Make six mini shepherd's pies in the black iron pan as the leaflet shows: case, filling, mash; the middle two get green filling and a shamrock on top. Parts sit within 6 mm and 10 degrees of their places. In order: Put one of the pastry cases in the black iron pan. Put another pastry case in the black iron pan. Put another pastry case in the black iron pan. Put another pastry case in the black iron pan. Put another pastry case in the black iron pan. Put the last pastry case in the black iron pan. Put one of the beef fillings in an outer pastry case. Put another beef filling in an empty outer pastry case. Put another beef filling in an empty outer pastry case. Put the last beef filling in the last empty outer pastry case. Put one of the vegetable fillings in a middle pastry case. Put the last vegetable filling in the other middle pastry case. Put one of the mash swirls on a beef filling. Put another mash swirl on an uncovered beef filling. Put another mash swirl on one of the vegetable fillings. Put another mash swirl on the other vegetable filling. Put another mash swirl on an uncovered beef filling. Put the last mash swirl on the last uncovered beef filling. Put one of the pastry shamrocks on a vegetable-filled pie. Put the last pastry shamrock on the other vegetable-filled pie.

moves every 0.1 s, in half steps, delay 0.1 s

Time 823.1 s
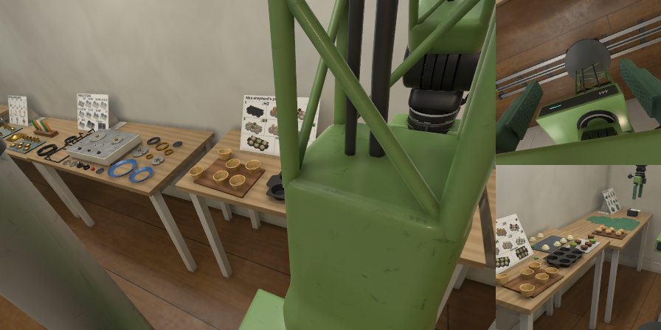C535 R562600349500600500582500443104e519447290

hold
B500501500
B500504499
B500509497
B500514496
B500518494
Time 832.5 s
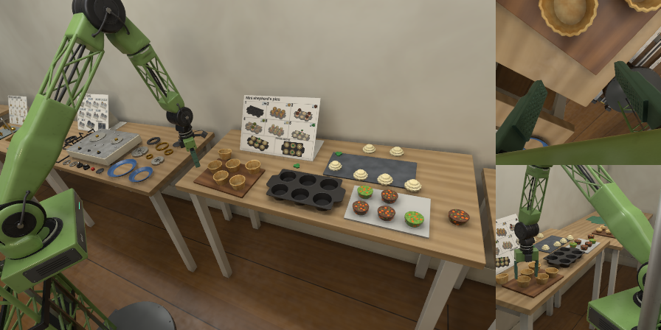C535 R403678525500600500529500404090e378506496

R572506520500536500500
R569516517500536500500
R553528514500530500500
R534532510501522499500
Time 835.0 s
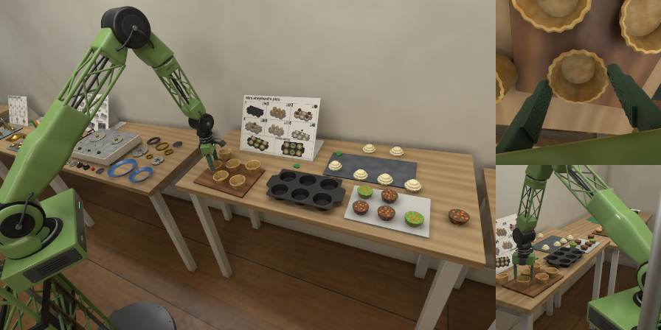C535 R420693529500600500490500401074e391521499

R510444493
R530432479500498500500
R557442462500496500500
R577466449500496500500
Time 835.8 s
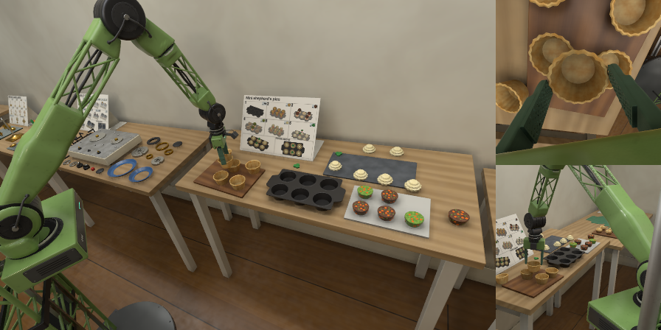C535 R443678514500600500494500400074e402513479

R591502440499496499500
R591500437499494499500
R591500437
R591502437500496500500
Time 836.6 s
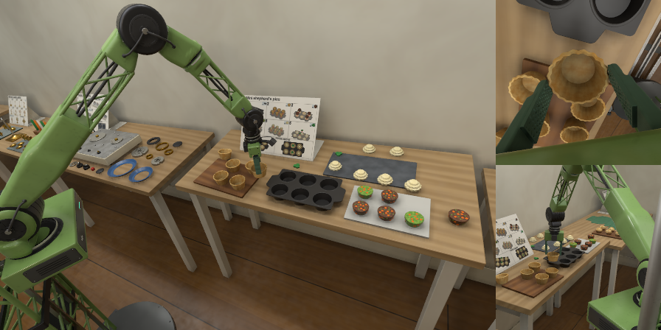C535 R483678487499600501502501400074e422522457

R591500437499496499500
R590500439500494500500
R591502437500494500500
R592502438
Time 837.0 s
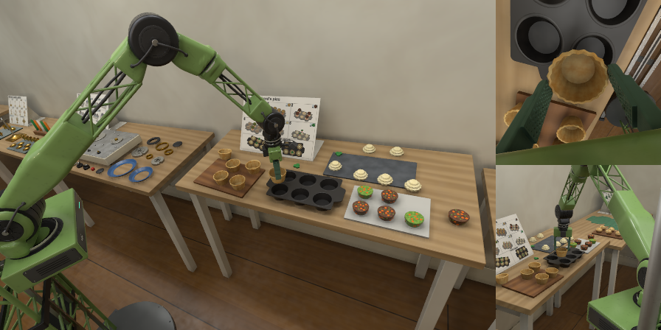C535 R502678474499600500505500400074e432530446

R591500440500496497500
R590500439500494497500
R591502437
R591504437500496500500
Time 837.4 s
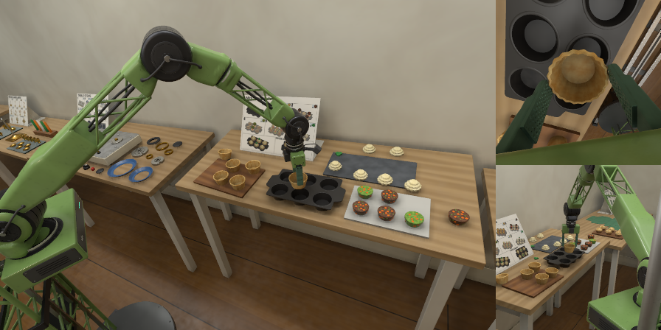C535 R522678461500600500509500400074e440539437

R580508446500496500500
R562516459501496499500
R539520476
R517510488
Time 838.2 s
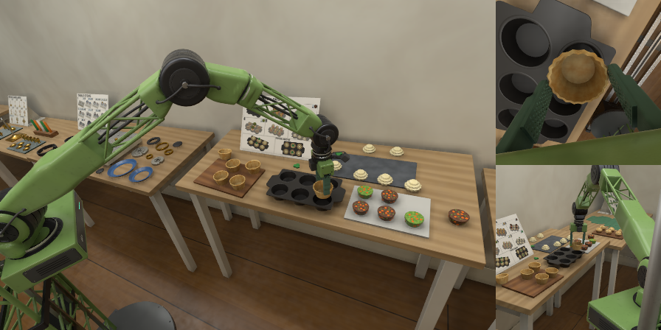C535 R538682450500600500512500401074e447550430

R493552496
R494558497
R499542499
R499530499
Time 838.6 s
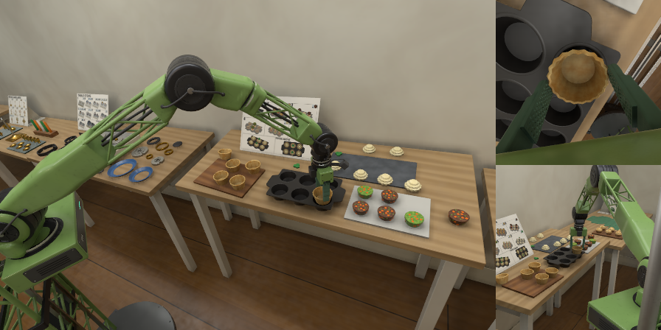C535 R537691449500600500512500401074e450556431

R500524500
hold
hold
hold
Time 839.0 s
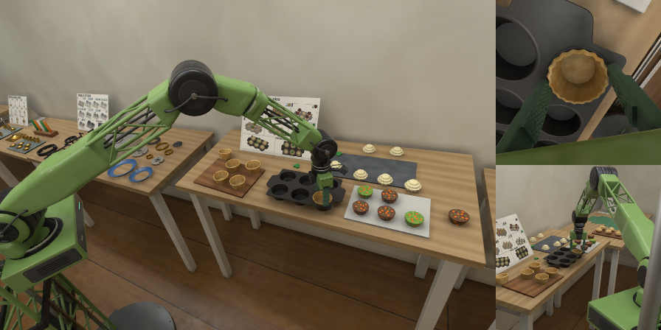C535 R537695449500600500512500401074e450558431

R500502500500500500514
R500500500500500500511
hold
hold
hold
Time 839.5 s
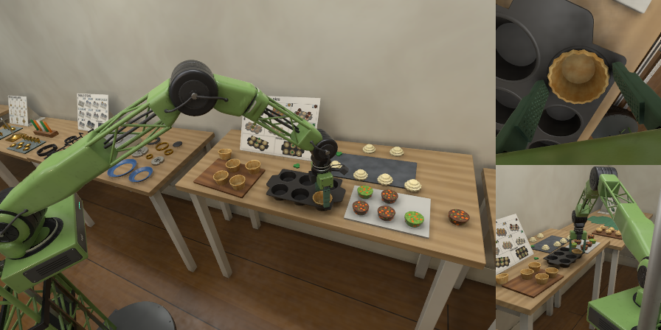C535 R537695449500600500512500401085e450558431

hold
R499496501
R489480506
R474466514
R445468530
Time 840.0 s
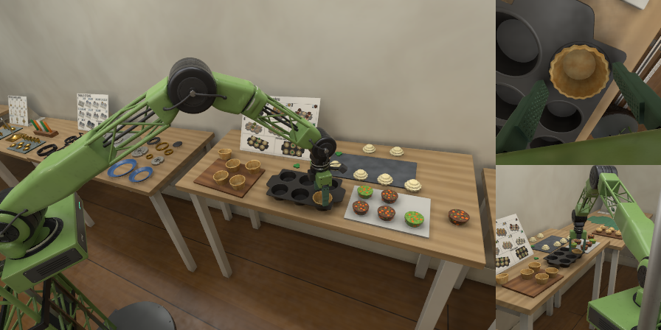C535 R535691450500600500512500401085e448553432

R417484546
R400490555
R399490553
R399490553
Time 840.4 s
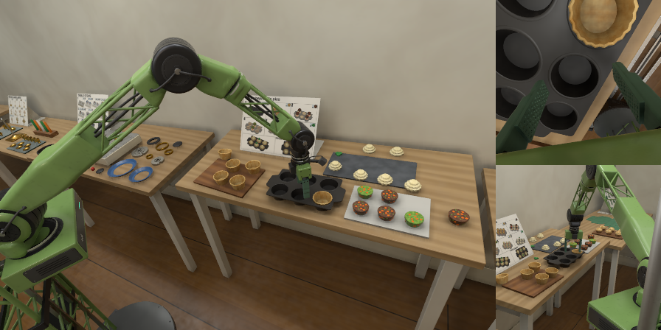C535 R515688461501600500512500401085e440540440

R402492553
R400492555
R402492553
R400490555
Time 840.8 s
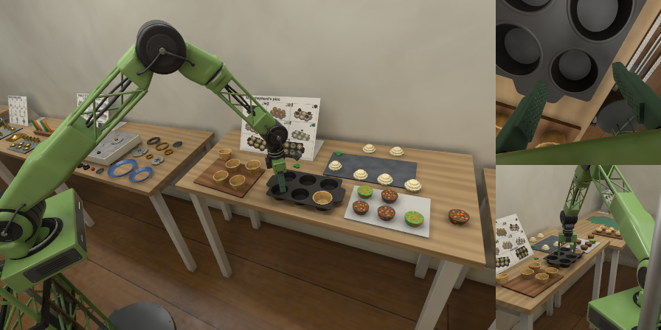C535 R494686472501600500512500401085e430529449

R399492553
R400492552
R402492553
R400490555
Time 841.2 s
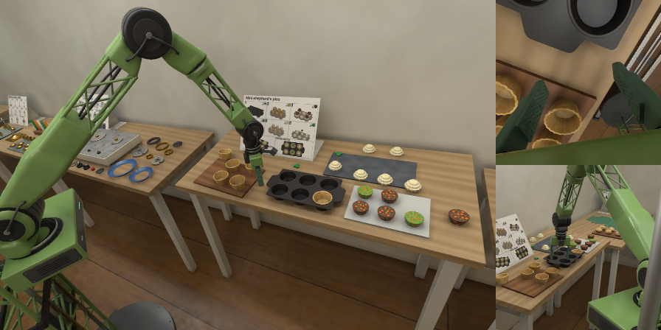C535 R472685484501600500512500401085e420521459

R403494552
R421506541
R445516530
R471514517
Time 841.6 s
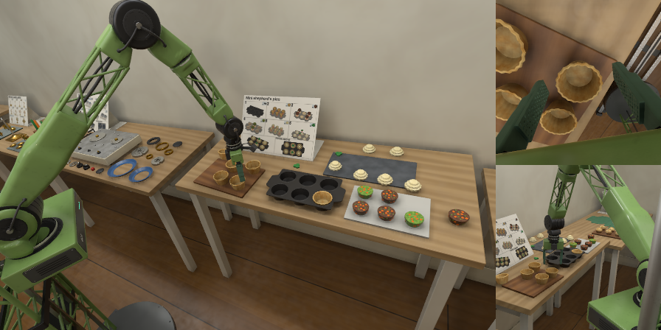C535 R455685493500600500512500401085e413518468

hold
hold
R500500500
R497502500500500500505
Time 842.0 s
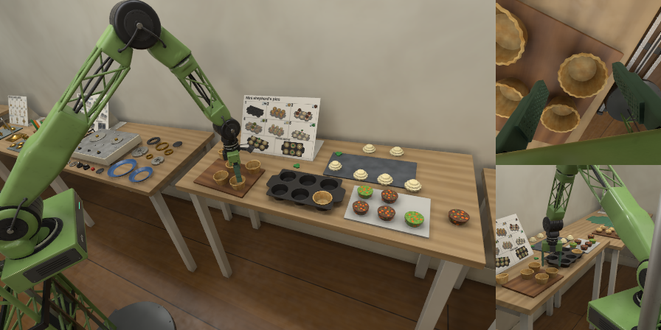C535 R454686494500600500512500401085e412518469

R488512495
R481522491
R484526494
R494524497
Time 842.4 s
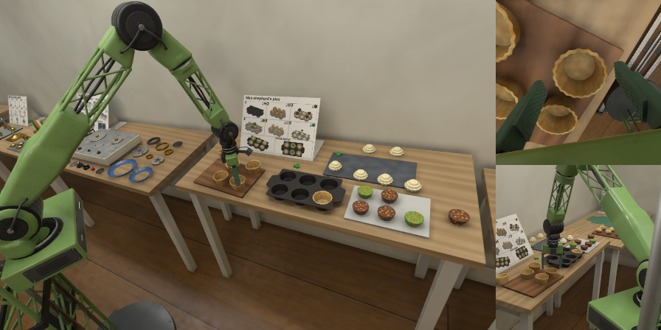C535 R451690492500600500512500401090e413520470

R500520500
R500514500
R500506500
R500502500
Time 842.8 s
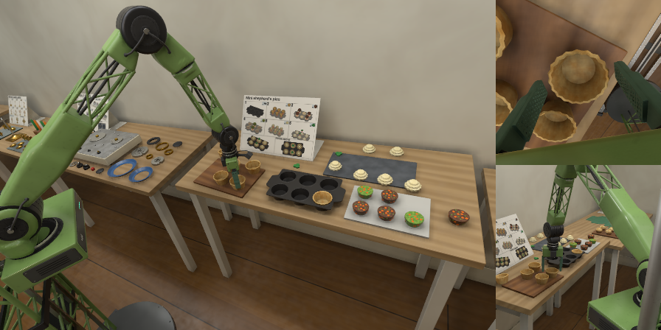C535 R451693492500600500512500401090e415522471

hold
hold
R500500500500500500477
hold
hold
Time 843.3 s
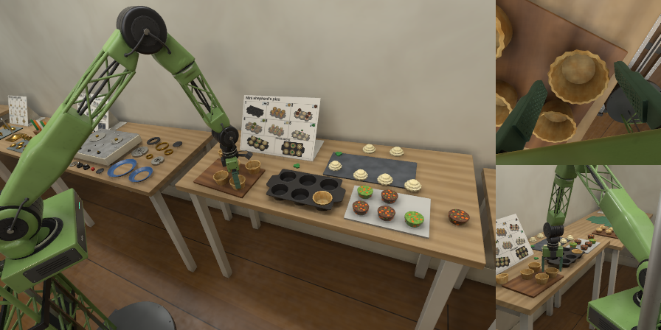C535 R451693492500600500512500401082e415522471

hold
hold
hold
R500496500
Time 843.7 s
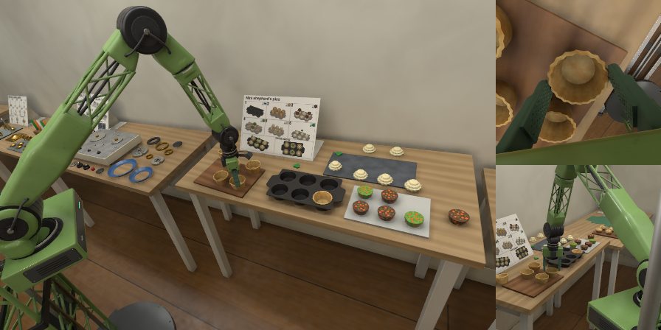C535 R451693492500600500512500401074e415522471

R506478500500500500490
R517460497
R549458488
R584468480
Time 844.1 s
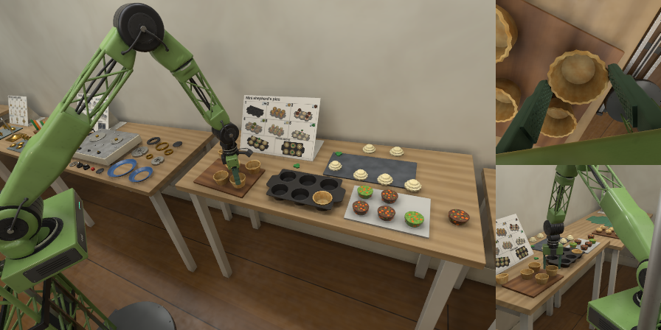C535 R454687492500600500512500401074e414518467

R602480475
R605488475
R605492475
R607496473
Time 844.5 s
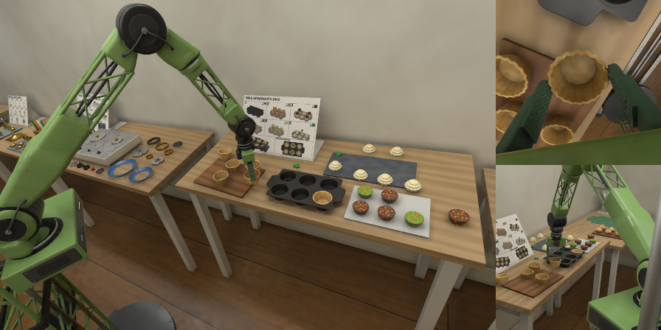C535 R475683487500600500512500401074e422523459

R607494473
R607492476
R607494476
R605494475
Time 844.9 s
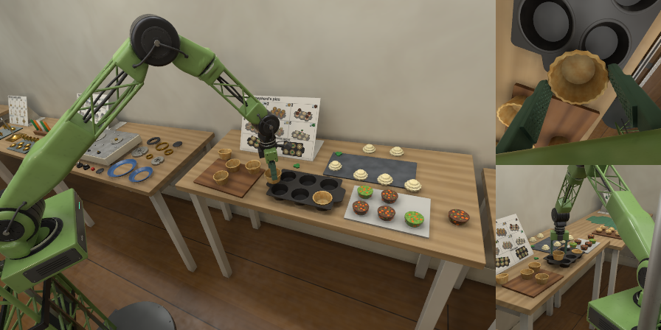C535 R498682481500600500512500401074e430531452

R605494475
R605494475
R605494475
R605494475
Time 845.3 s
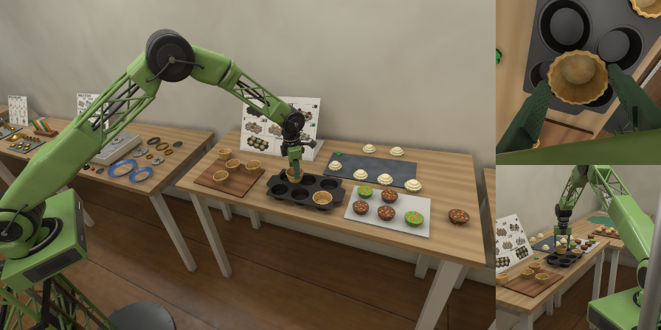C535 R521680476499600500512500401074e439543447

R607494476
R604498476
R584508480
R560518485
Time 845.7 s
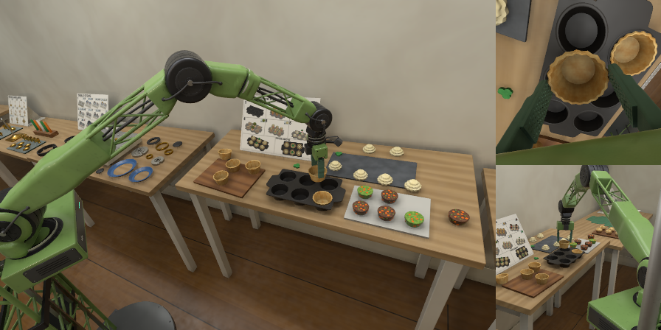C535 R543679470499600500512500401074e448560442

R531514493
hold
hold
R500502500
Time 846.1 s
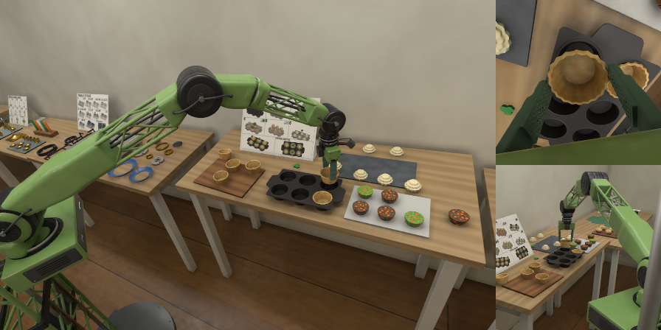C535 R549681469500600500512500401074e450564442

R500508500
R500528500
R500550500
R500556500
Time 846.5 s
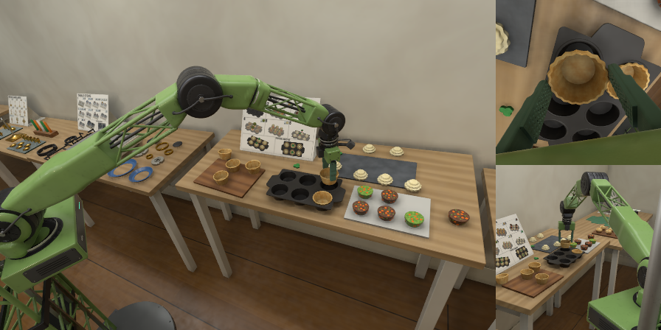C535 R549685469500600500512500401074e451568442

R500544500
R500530500
R500524500
R500510500
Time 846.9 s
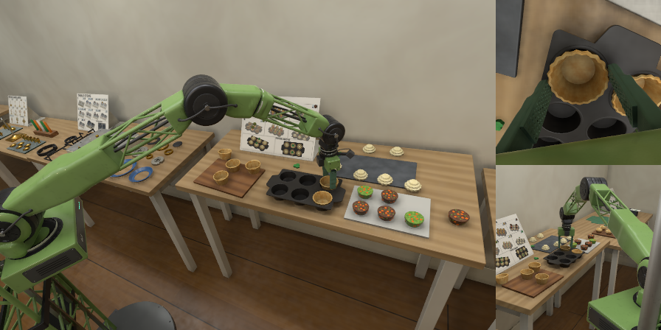C535 R549695469500600500512500401074e453573442

hold
hold
hold
R500502500500500500514
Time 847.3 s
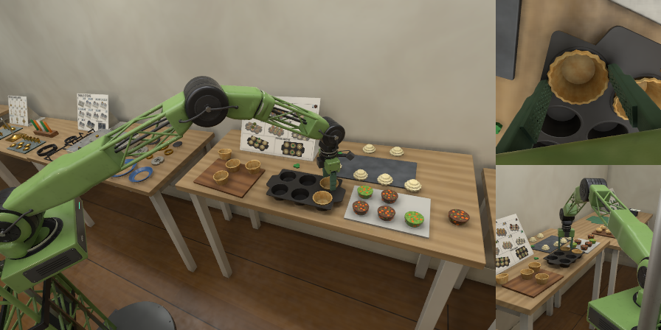C535 R549695469500600500512500401074e453573442

R500500500500500500510
hold
hold
hold
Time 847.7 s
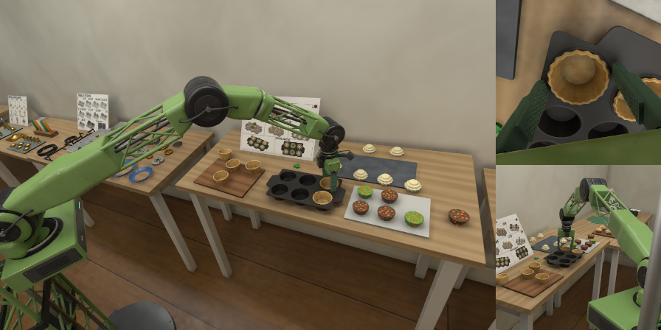C535 R549695469500600500512500401084e453573442

hold
R494488503
R486470509
R463464523
R434476542
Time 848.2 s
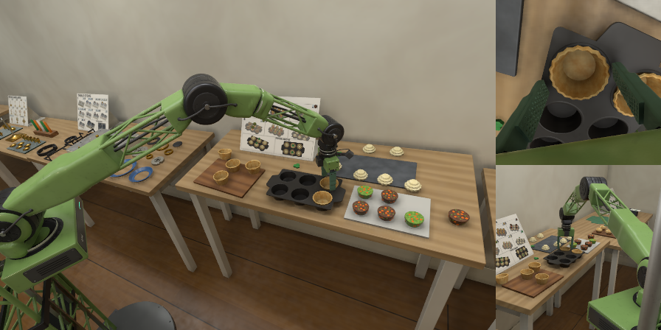C535 R547691470500600500512500401084e450567444

R412486557
R406488560
R406488557
R406490557
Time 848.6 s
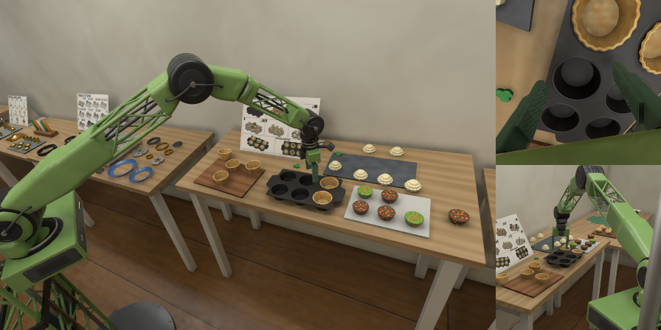C535 R528688482501600500512500401084e441551453

R405488559
R406488557
R407488559
R407490559
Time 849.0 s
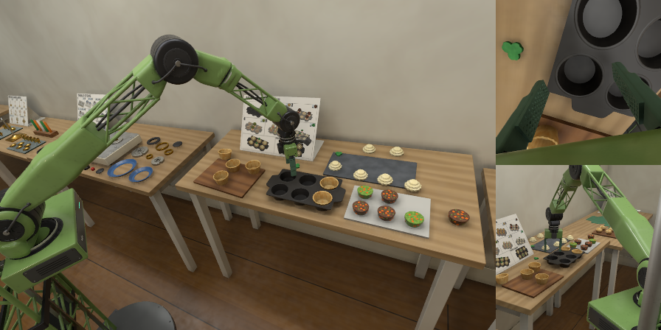C535 R508686494501600500512500401084e431540462

R406490557
R405490559
R406490560
R407490559
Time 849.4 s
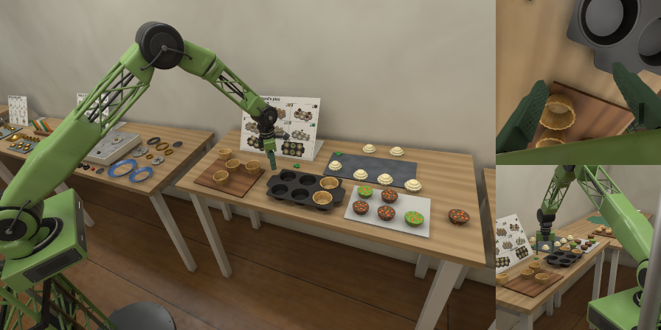C535 R487684507501600500512500401084e421531472

R417496551
R434510539
R458516524
R483508512
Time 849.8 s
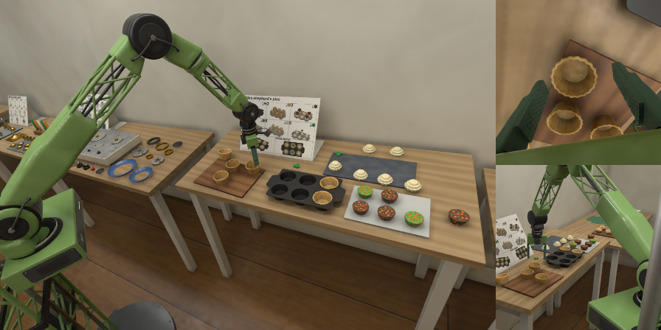C535 R471684517500600500512500401084e414528479

hold
hold
hold
R496518499500500500506
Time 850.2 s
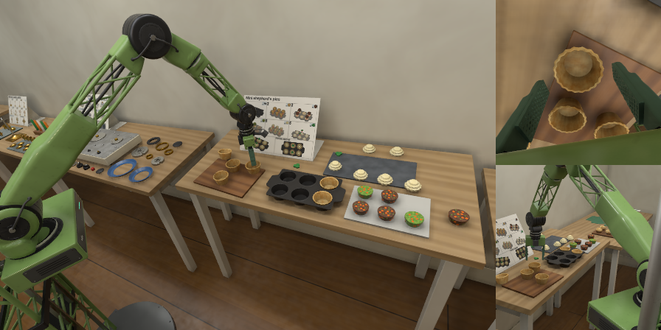C535 R470685518500600500512500401084e414528480

R492534500
R493536502
R499528501
R500520500
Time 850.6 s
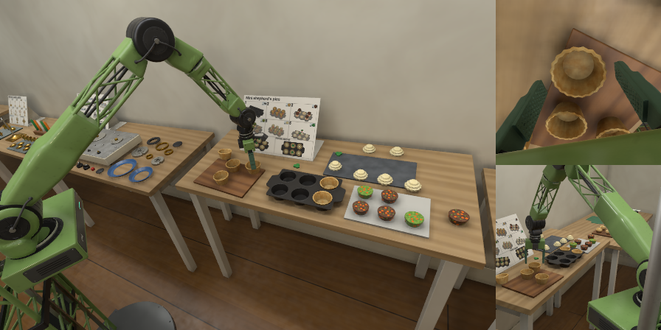C535 R469691518500600500512500401090e416532481

R500514500
R500506500
hold
hold
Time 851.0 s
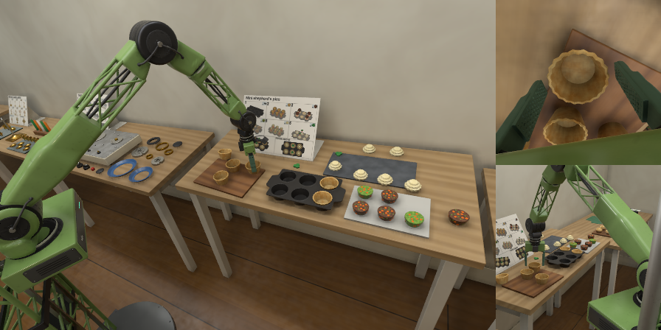C535 R469693518500600500512500401090e416534482

hold
R500500500500500500477
hold
hold
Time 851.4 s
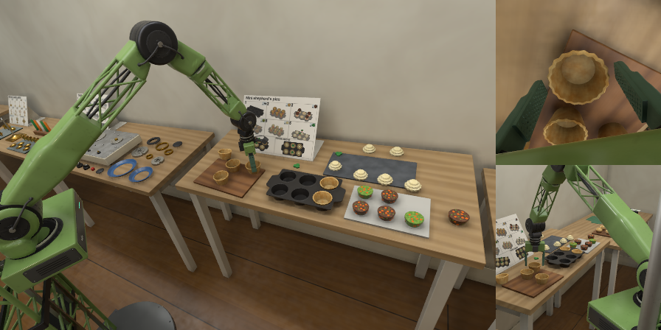C535 R469693518500600500512500401079e416534482

hold
hold
hold
R499496499500500500491
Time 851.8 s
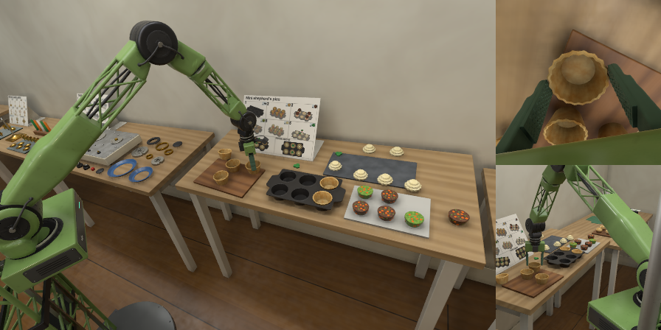C535 R469693518500600500512500401074e416534482

R503480494
R511460488
R533456462
R553464437
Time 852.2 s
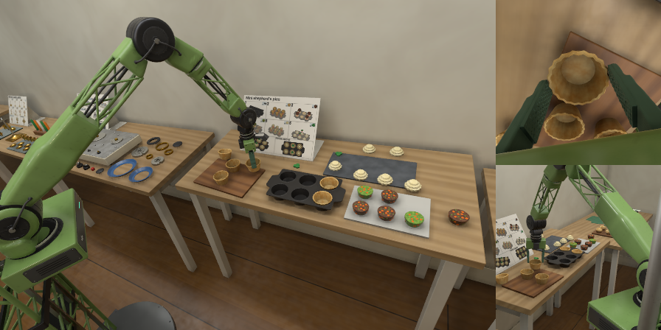C535 R472686514500600500512500401074e416529478

R566478420
R568486418
R569490420
R568492418
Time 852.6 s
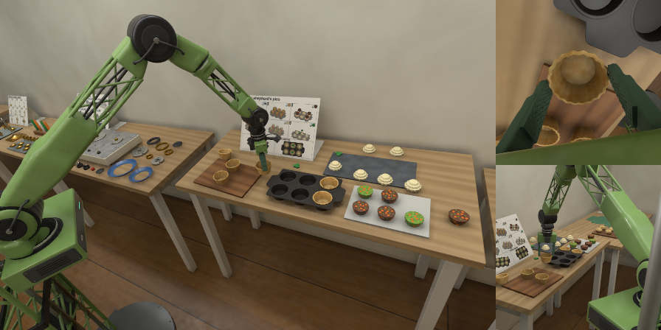C535 R487683497500600500512500401074e423529465

R568490418500500500500
R568490418
R568492418
R568492418
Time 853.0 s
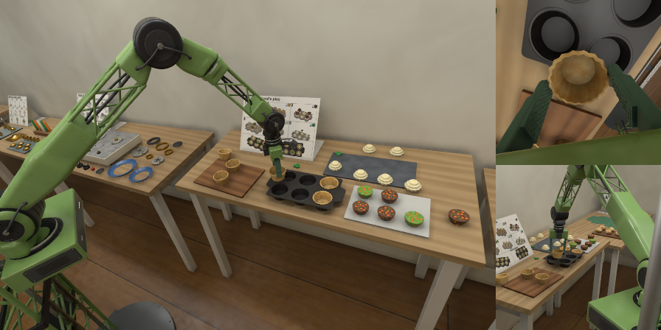C535 R501681479500600500512500401074e430531451

R568492418
R565494421
R554504436
R541516453
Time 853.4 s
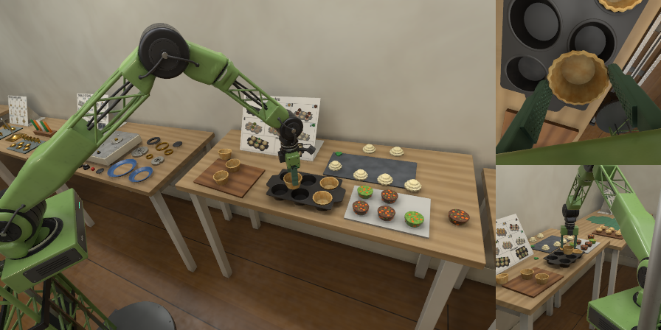C535 R515680463500600500512500401074e437535440

R520514475
hold
R500498500
hold
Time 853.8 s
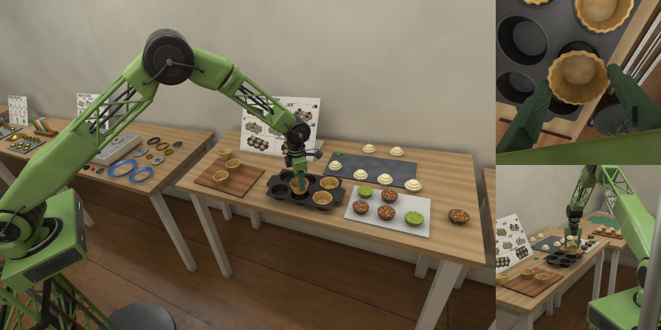C535 R517682460500600500512500401074e439537438

hold
hold
R500526500
R500552500
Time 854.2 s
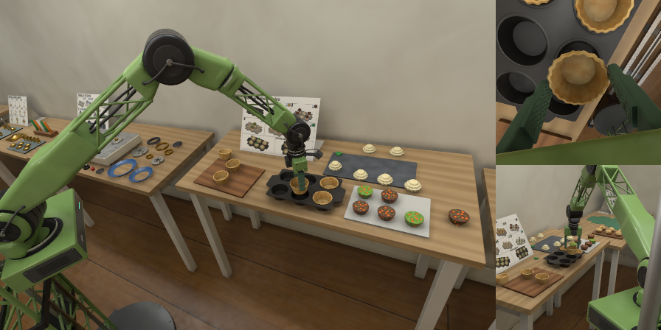C535 R517683460500600500512500401074e439538438

R500558500
R499544501
R500530500
R500522500
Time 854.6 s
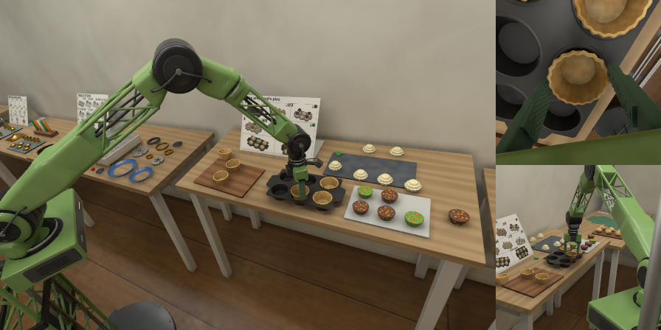C535 R517694460500600500512500401074e443545439

R500512500
hold
R500500500
hold
R500500500500500500514
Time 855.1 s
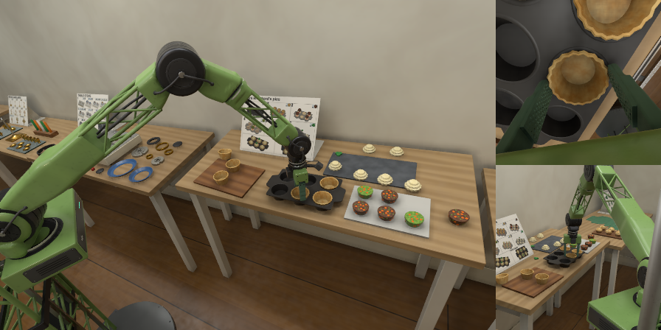C535 R517695460500600500512500401074e443546439

R500500500500500500510
hold
hold
hold
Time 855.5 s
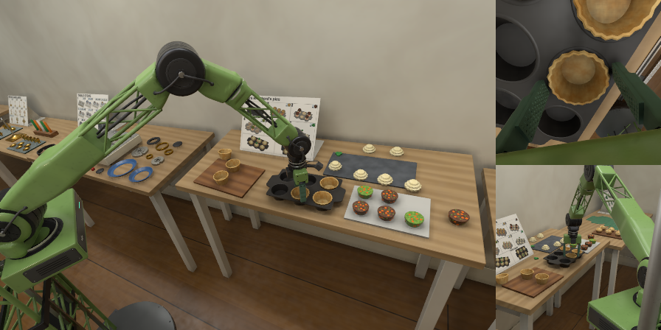C535 R517695460500600500512500401084e443546439

R500498500
R499494501
R490480505
R479468511
R450470527
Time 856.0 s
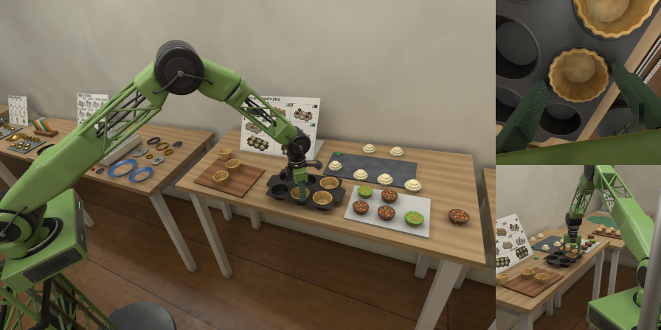C535 R516692461500600500512500401084e441542440

R425484542
R411492551
R410492550
R409492552
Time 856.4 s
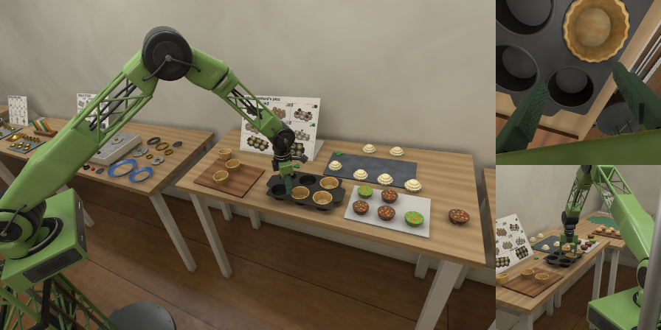C535 R500689470500600500512500401084e433532448

R409492552
R410492550
R410492550
R410492550
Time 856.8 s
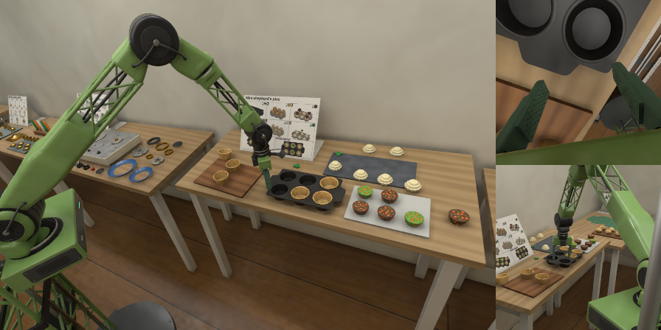C535 R481687480500600500512500401084e424525457

R410494550
R411492551
R410492550
R410492550
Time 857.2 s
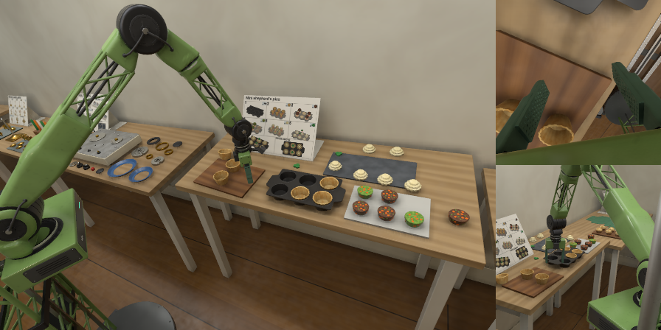C535 R461686491500600500512500401084e414519467

R410492550
R410494550
R414498549
R429506541
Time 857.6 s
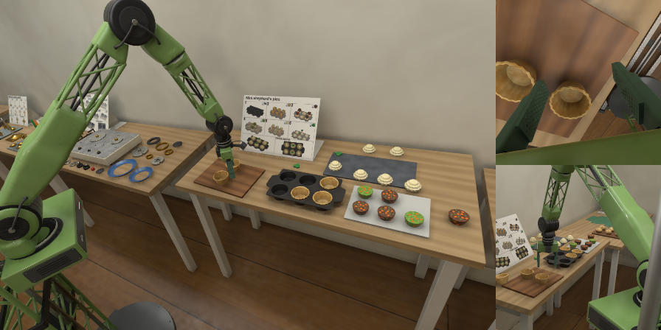C535 R442684502500600500512500401084e404514478

R449514529
R474514514
R493504505
hold
